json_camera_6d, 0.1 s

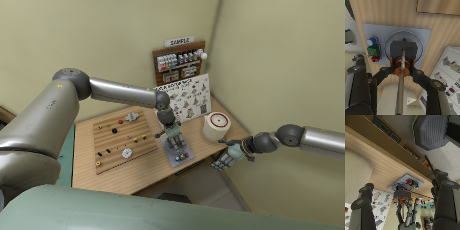R 245 201 636, -44 42 79, -36 72 -59, 126, tips 0 -75 145, 23 74 147, 0 74 147, -23 74 146. L 16 131 717, 20 57 80, -41 -69 60, 25, tips 0 22 144, 23 -87 141, 0 -21 146, -23 -79 144. Base. Head 7 51. Camera 1569, 0 -63 -78
{"right": {"position": [0.245, 0.201, 0.636], "rotation": [0.821, 0.546, 0.168, -0.360, 0.723, -0.589], "gripper": 0.126, "thumb": [0.000, -0.075, 0.145], "index": [0.023, 0.074, 0.147], "middle": [0.000, 0.074, 0.147], "ring": [-0.023, 0.074, 0.146]}, "left": {"position": [0.016, 0.131, 0.717], "rotation": [-0.888, 0.448, -0.102, -0.415, -0.688, 0.596], "gripper": 0.025, "thumb": [0.000, 0.022, 0.144], "index": [0.023, -0.087, 0.141], "middle": [0.000, -0.021, 0.146], "ring": [-0.023, -0.079, 0.144]}, "base": [0.000, 0.000, 0.000], "head": [0.115, 0.890]}

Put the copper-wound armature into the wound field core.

{"right": {"position": [0.245, 0.201, 0.636], "rotation": [0.821, 0.545, 0.167, -0.360, 0.723, -0.589], "gripper": 0.126, "thumb": [0.000, -0.076, 0.145], "index": [0.023, 0.074, 0.147], "middle": [0.000, 0.074, 0.146], "ring": [-0.023, 0.074, 0.146]}, "left": {"position": [0.016, 0.131, 0.717], "rotation": [-0.888, 0.448, -0.102, -0.415, -0.688, 0.596], "gripper": 0.013, "thumb": [0.000, 0.023, 0.144], "index": [0.023, -0.086, 0.141], "middle": [0.000, -0.021, 0.146], "ring": [-0.023, -0.078, 0.145]}, "base": [0.000, 0.000, 0.000], "head": [0.115, 0.890]}
